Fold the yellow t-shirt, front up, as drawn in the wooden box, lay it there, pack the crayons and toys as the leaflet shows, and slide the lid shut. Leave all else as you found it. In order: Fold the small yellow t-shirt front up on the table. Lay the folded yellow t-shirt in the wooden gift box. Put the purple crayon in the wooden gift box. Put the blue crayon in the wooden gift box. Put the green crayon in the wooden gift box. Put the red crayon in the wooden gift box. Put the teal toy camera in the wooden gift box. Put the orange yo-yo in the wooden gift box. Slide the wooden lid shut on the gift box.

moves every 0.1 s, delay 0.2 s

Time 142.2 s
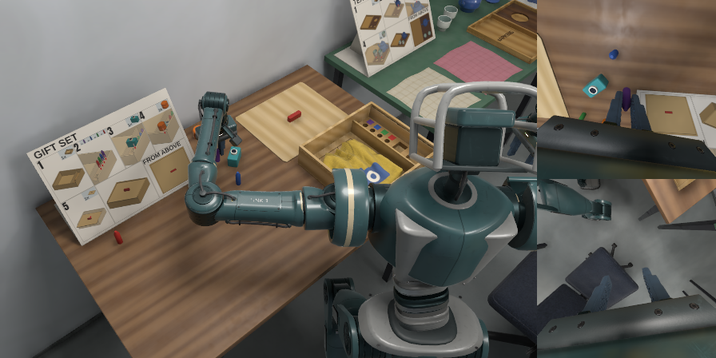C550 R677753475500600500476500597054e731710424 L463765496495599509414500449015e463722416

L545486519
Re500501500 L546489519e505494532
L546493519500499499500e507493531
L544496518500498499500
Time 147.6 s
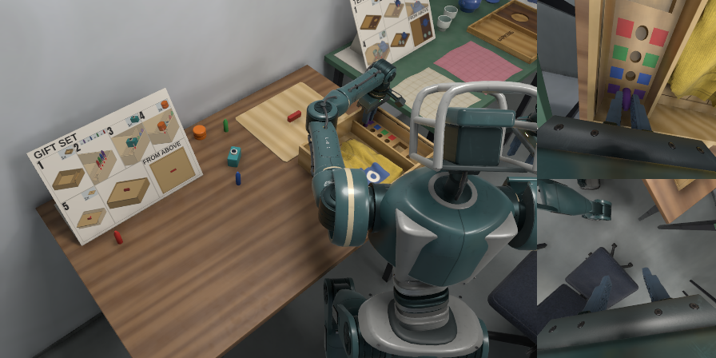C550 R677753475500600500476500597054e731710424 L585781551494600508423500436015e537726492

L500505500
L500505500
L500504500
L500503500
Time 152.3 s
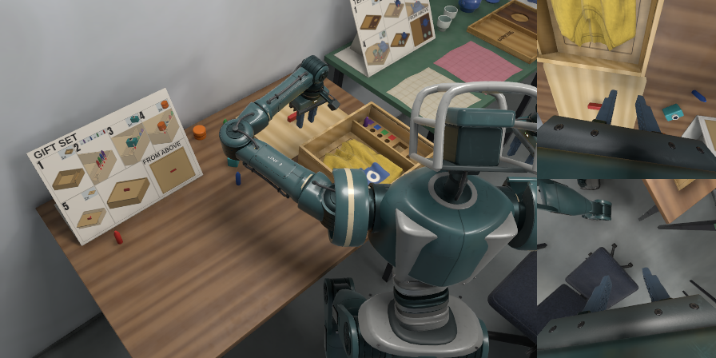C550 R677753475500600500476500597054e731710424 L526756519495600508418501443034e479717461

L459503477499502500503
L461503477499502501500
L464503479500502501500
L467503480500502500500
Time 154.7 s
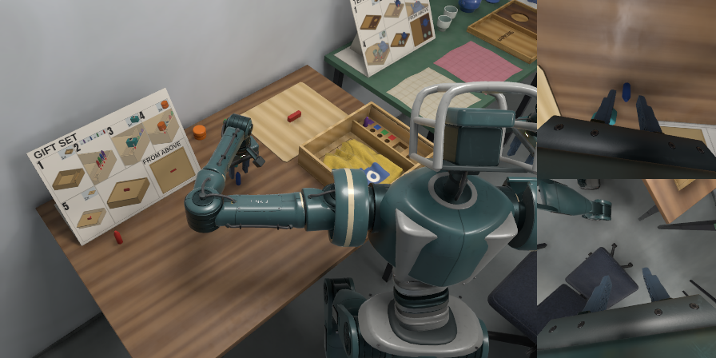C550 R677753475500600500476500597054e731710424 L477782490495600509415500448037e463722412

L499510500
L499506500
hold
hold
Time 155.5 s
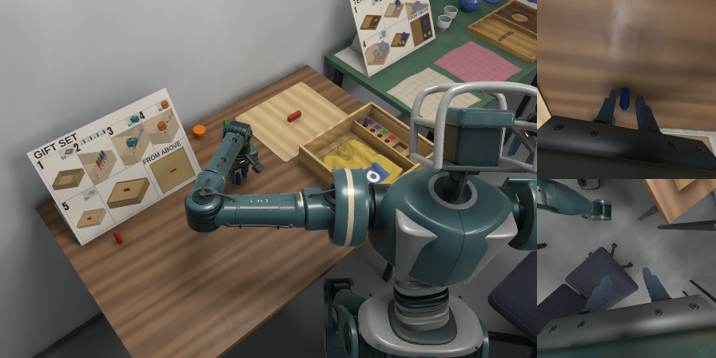C550 R677753475500600500476500597054e731710424 L476787490495600509414500448033e463722412

L500500500500500500496
hold
L500500500500500500496
hold
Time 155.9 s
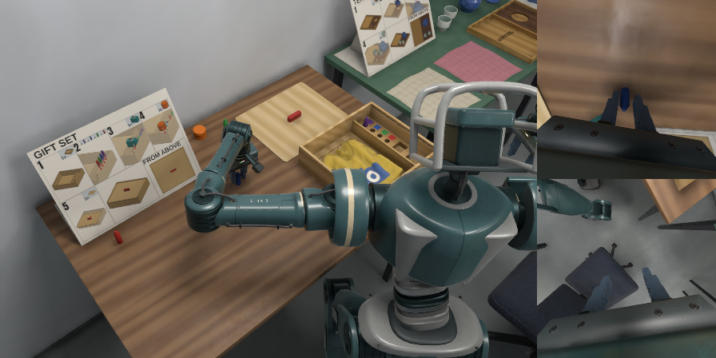C550 R677753475500600500476500597054e731710424 L476787490495600509414500448025e463722412

L500500500500500500496
hold
L500500500500500500496
hold
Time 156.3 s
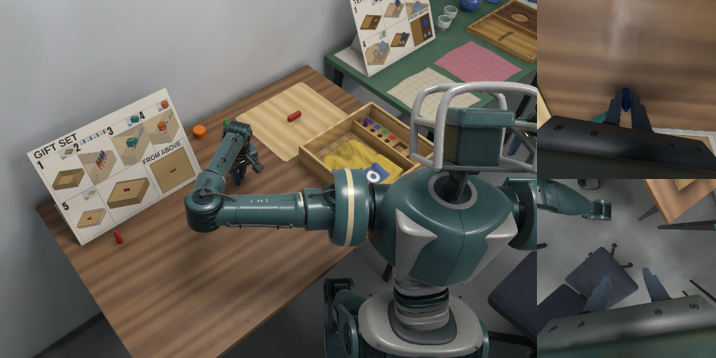C550 R677753475500600500476500597054e731710424 L476787490495600509414500448017e463722412

hold
L500500500500500500496
L500500500500500500496
hold
L500500500500500500505
L500498500
L500491500
L500482500e499502498
L500477500e499503499
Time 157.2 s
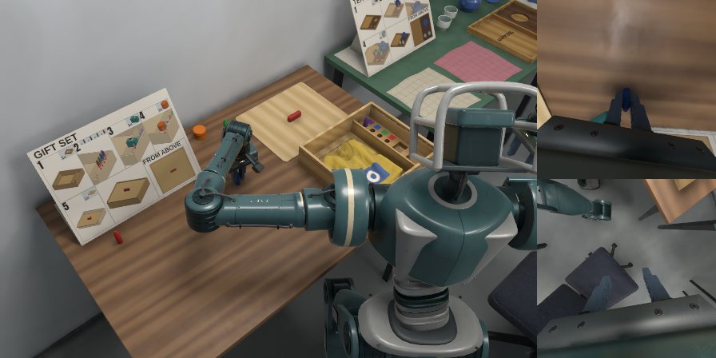C550 R677753475500600500476500597054e731710424 L476786489495600509414500448015e463722412

L501475500
L504473502500499500500
L507472504
L514471508
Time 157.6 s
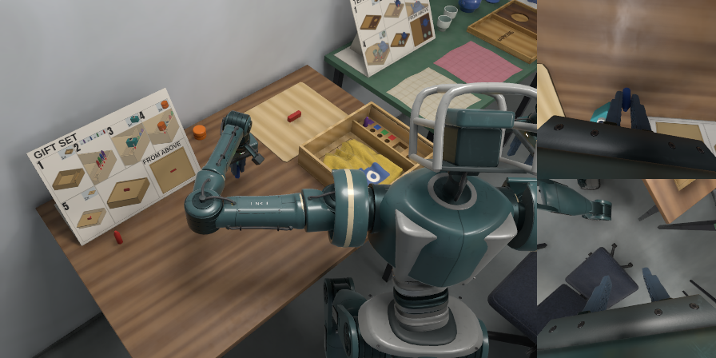C550 R677753475500600500476500597054e731711424 L477777489495599509414500448015e463723411

L520471510500499500500
L526474513
L529479514500498500500
L531487515e504495530
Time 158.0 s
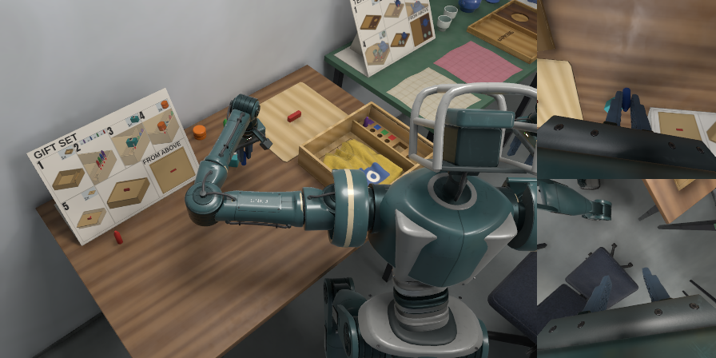C550 R677753475500600500476500597054e731711424 L483764493495599509415500447015e463723416

L531493515500499500500e505494529
L533497516500499500500e506494530
L535498517500498500500e508496532
L538498519e510495534
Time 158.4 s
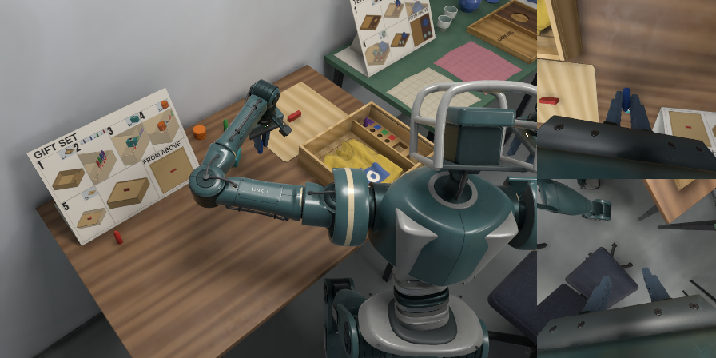C550 R677753475500600500476500597054e731710424 L498759500494599508416500445015e465721432

L540497520500498499500
L542497521
L544497522500498499500
L545498522
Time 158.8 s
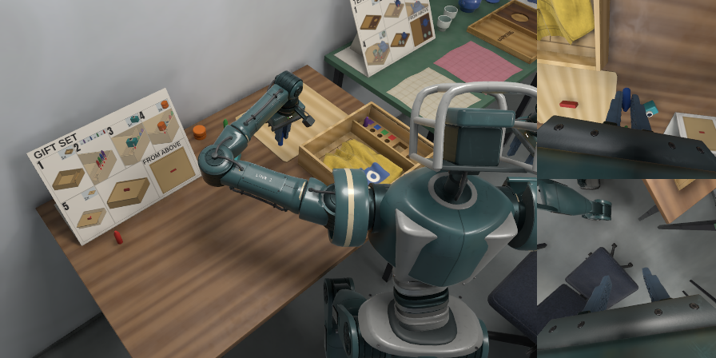C550 R677753475500600500476500597054e731710424 L514758508494600508418500443015e471719447

L546498522500498500500
L548499523
L548499524501498500500e533492537
L547499524
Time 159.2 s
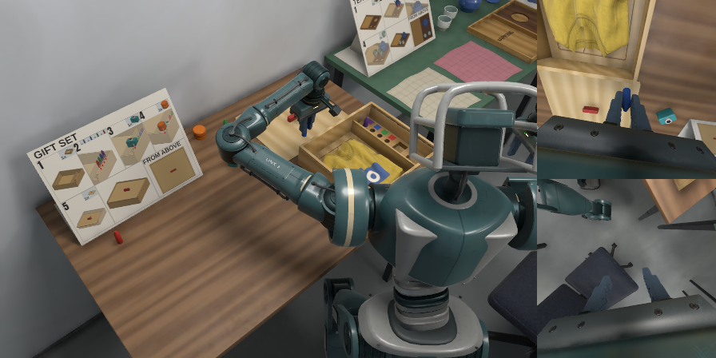C550 R677753475500600500476500597054e731710424 L531757516494600507419499441015e479717460

L547498523501499499500
L547499523500498499500
L545500522
L543500521500498500500
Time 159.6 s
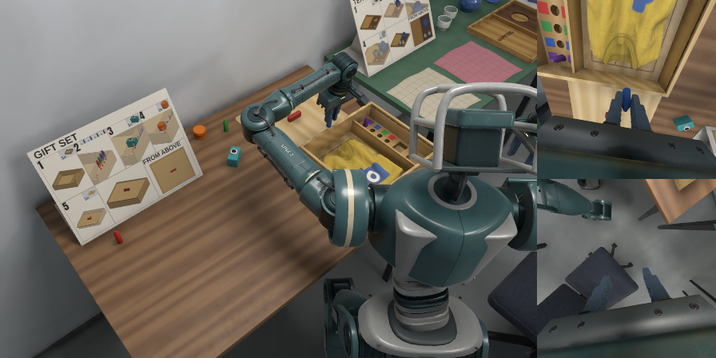C550 R677753475500600500476500597054e731711424 L551756526494600508420500439015e494715475

L541500520
L539500519501499500500
L538500518501499499500
L536502518e540496512
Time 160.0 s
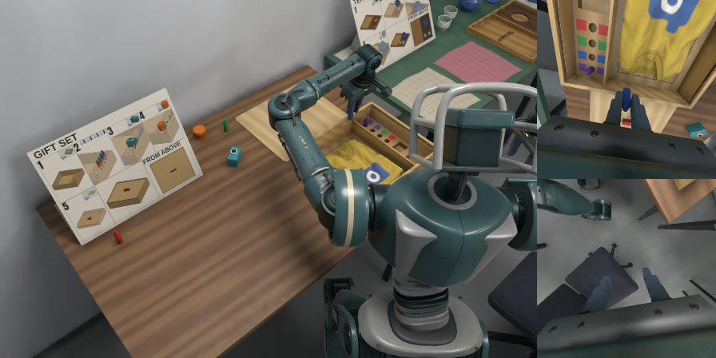C550 R677753475500600500476500597054e731711424 L569756535493600507422499437015e511714485

L535506518500499500500
L532513516
L527520513
L517522508
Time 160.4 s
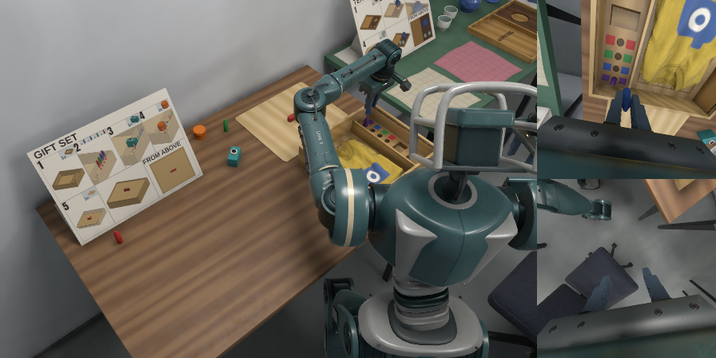C550 R677753475500600500476500597054e731710424 L585759543493600507423499436015e532714491

L507523503
L501525501
L500526500
L500526500
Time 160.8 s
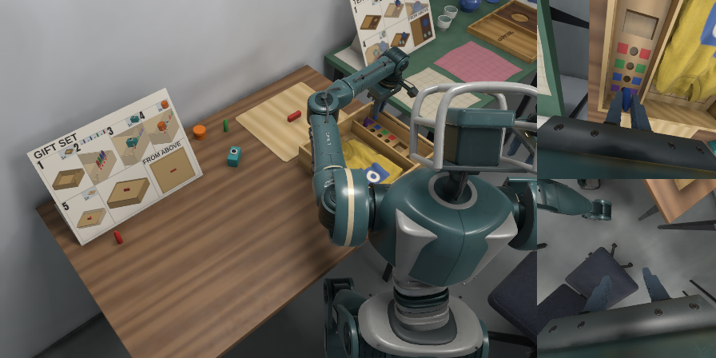C550 R677753475500600500476500597054e731710424 L590767545493599508423500436015e537718492

L500524499
L500515500
L500506500
hold
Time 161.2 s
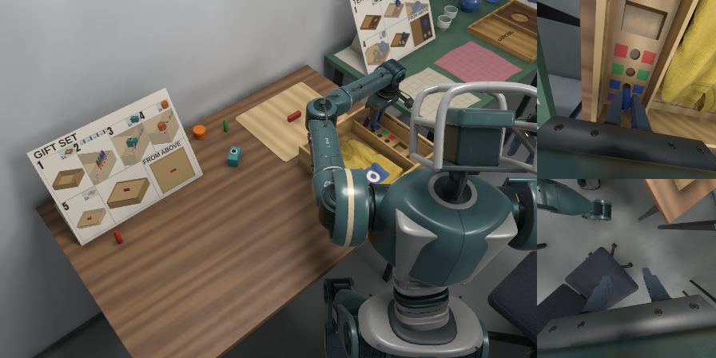C550 R677753475500600500476500597054e731710424 L590778545493599508423500436015e537723492

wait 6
L501501500
L502502499
L502503499
L501503499e500499500
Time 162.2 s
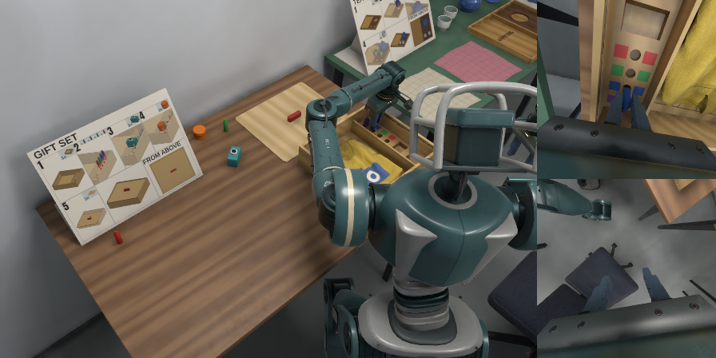C550 R677753475500600500476500597054e731710424 L590778545493599508423500436015e537724492

L500504500e500499500
L500504500e500500500
L499505500e498502499
L500506500e500501500
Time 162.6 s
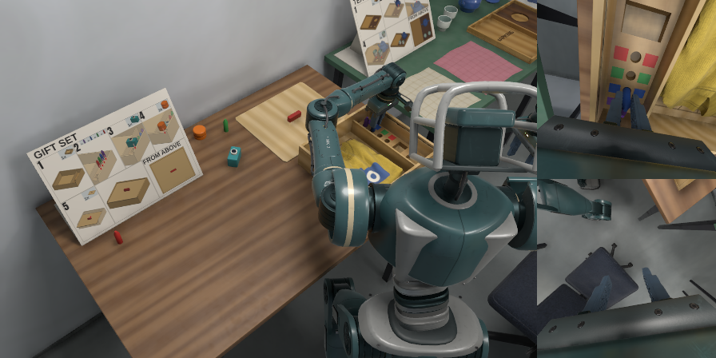C550 R677753475500600500476500597054e731710424 L590780545493599508423500436015e537724492

L500506500e499504499
L500506500e500504500
L500505500
L500506500
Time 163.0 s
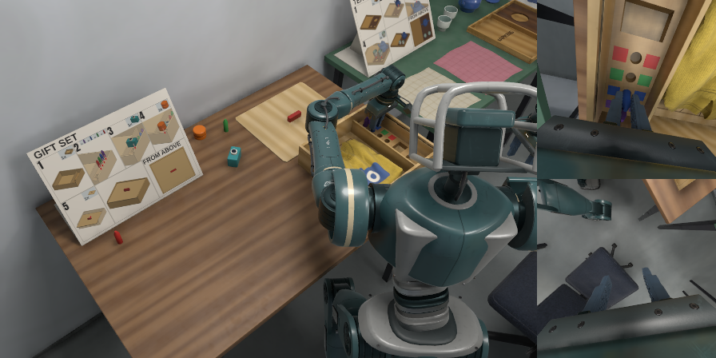C550 R677753475500600500476500597054e731710424 L590782545493599508423500436015e537726492

hold
hold
L500500500
hold
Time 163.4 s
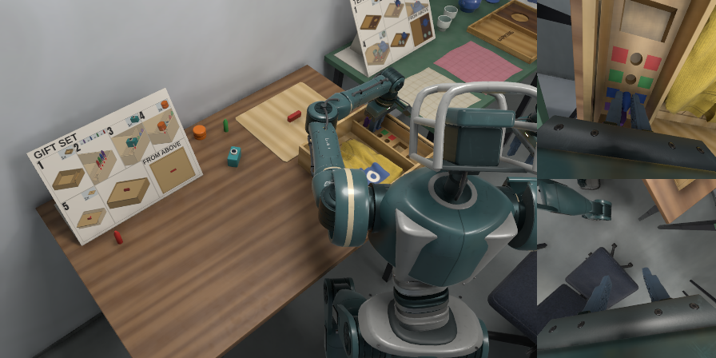C550 R677753475500600500476500597054e731710424 L590784545493599508423500436015e537726492

L500500500500500500511
hold
hold
hold
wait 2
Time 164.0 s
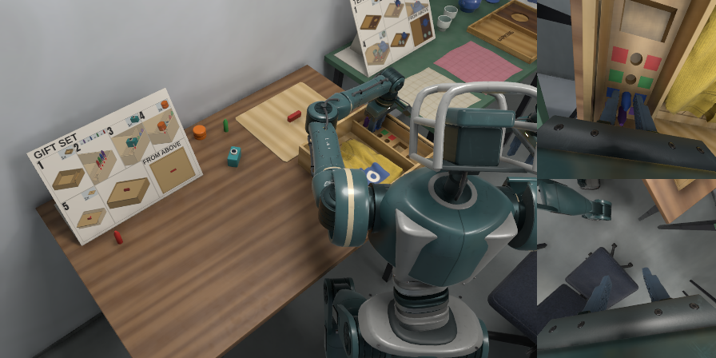C550 R677753475500600500476500597054e731710424 L590784545493599508423500436026e537726492

hold
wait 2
L500490500
L500478500
L500468501
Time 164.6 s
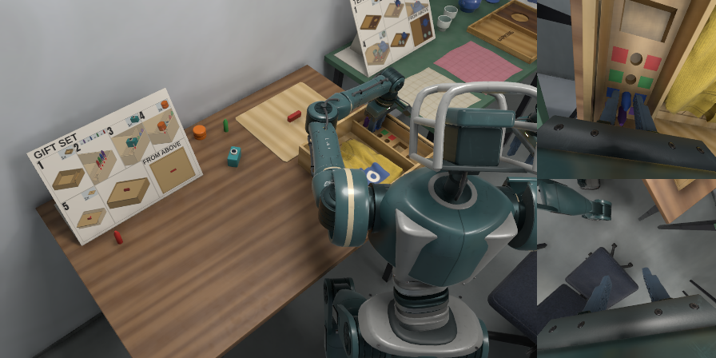C550 R677753475500600500476500597054e731710424 L590783545493599508423500436026e537726492

L499466500
L499468500
L500473500
L500484500
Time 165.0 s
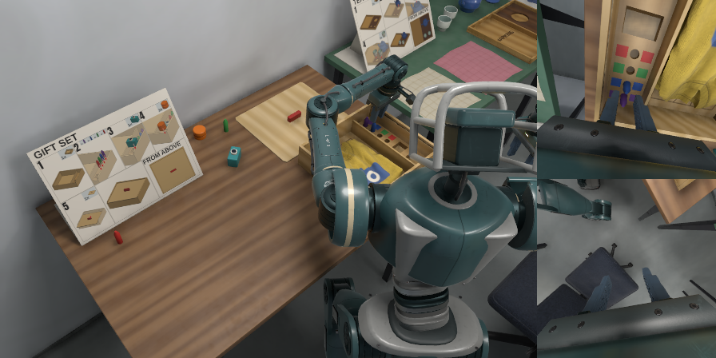C550 R677753475500600500476500597054e731710424 L590771545494599508423500436026e537721492

hold
hold
hold
L493494500
L485487500500500500503e487489498
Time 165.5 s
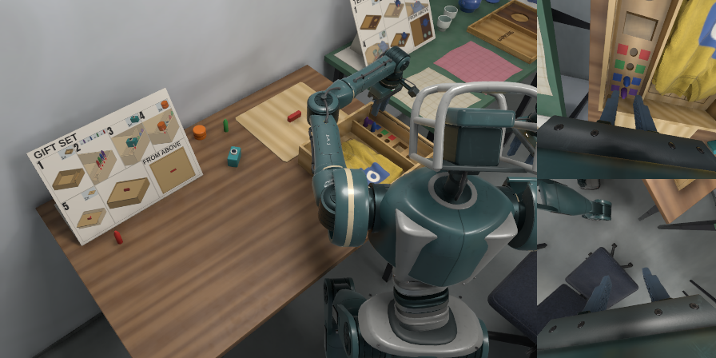C550 R677753475500600500476500597054e731710424 L590765545494599508423500436026e537718492

L479482500e483488498
L477484500500500500503e481492497
L474489500e478495496
L470495500501501501500
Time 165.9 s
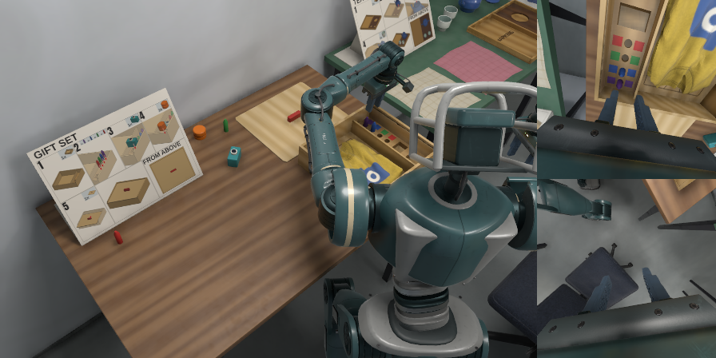C550 R677753475500600500476500597054e731710424 L583759545494599508423500436031e531714491

L467498500502502501500
L463500501502502501500
L460501501502501501500
L458501501502502502500
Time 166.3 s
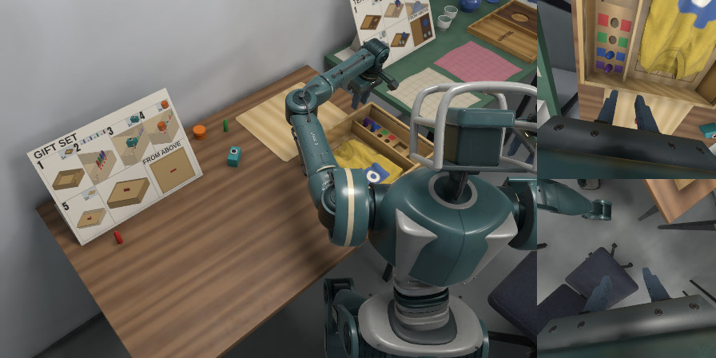C550 R677753475500600500476500597054e731710424 L571758545493599510422501438031e522714489

L455501501502502502500
L452501502502502502503e468500485
L450502503502502502500e469498483
L449502503502502502500
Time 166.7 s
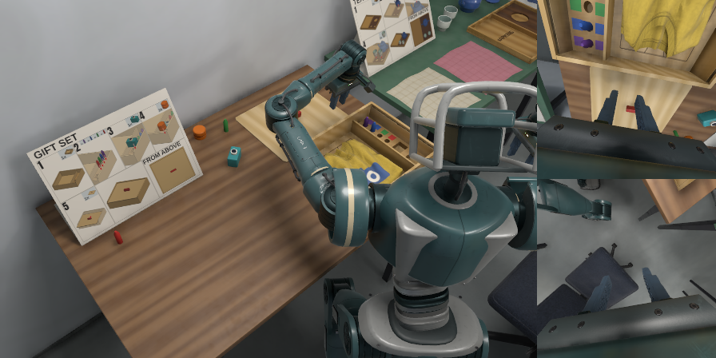C550 R677753475500600500476500597054e731710424 L553758545491599513420501440031e509715485

L448503502502502502500
L446503502502502502500
L446504503503502502500
L447504503503502502500
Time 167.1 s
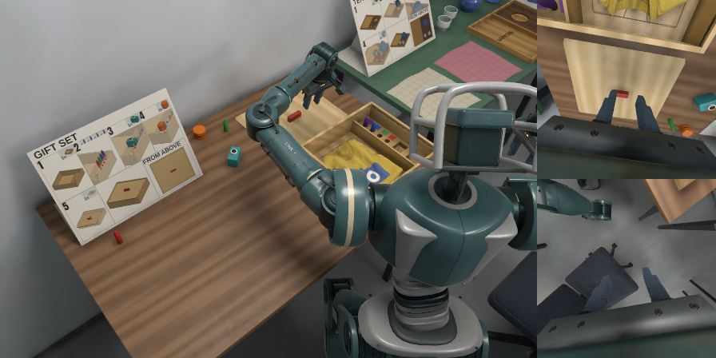C550 R677753475500600500476500597054e731710424 L529759546489598517418501442034e494716475

L448504503502502502500e480501481
L448504503502502502500
L450504503503502502500
L452505503503502502503
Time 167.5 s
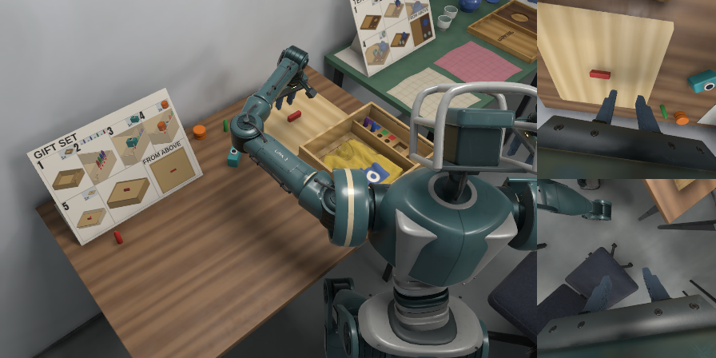C550 R677753475500600500476500597054e731710424 L507761548487597521416501445034e485717468

L456505503502502502500
L458506502502502502500
L461507502
L464509502501501501500
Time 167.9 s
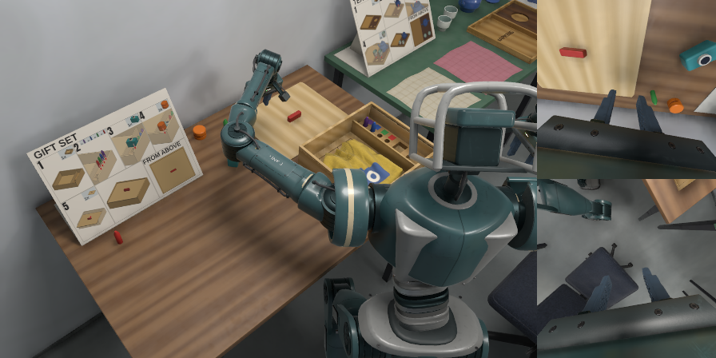C550 R677753475500600500476500597054e731710424 L488763549486596524415500448037e480719462

L468513502e497503495
L470516502e498504496
L473518501e499505499
L476519501e500506500
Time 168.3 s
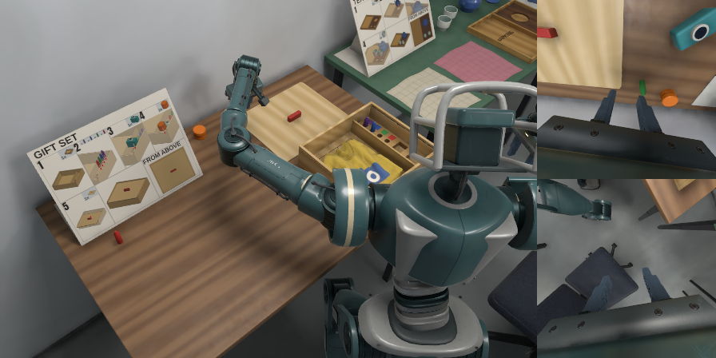C550 R677753475500600500476500597054e731710424 L476768549485596525414500449037e479721461

L478518501
L482515501
L489509500
hold
